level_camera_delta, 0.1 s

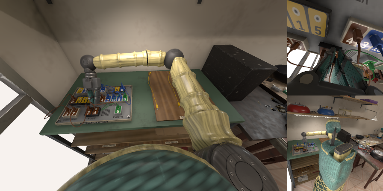R -295 449 373, 5 82 -58, 100 -1 7, 11. Base. Head -22 46. Camera 524, 0 72 69, 100 0 0

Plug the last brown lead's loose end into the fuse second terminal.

R500506500501500501489 B500500500 E501500
